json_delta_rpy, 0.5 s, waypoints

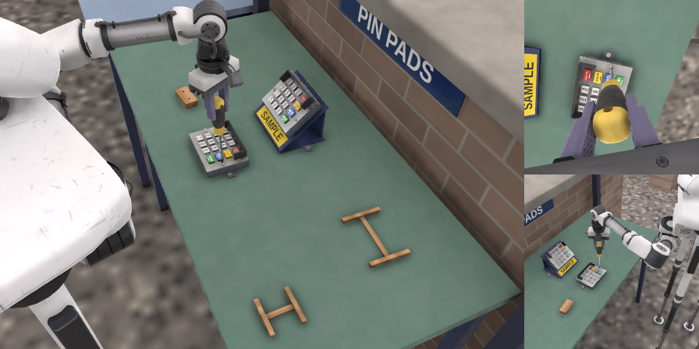R 620 131 203, 0 -1 -100, -99 -11 0, 31. Base. Camera 99 -559 913, 47 49 -73, 73 -69 1

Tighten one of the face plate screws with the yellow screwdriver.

{"arm": {"position": {"x": -1.2, "y": -0.3, "z": -0.1}, "rotation": {"roll": -0.1, "pitch": 0.4, "yaw": 71.0}, "grip": 0.19}, "base": {"forward": 0.1, "left": 0.0, "turn_left": 0.0}}
